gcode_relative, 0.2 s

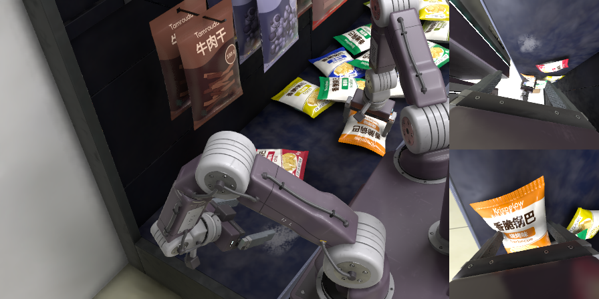R 333 -466 36, 28 -27 -92, 96 16 24, 110. L 360 98 186, -13 -81 -57, 94 -28 18, 110. Camera -233 818 1255, 49 -56 -67, -82 -55 -14

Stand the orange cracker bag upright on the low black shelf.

T1 G91 G1 X0.1 Y0.2 Z0.1 A0.4 B0.1 C0.0 S69.9
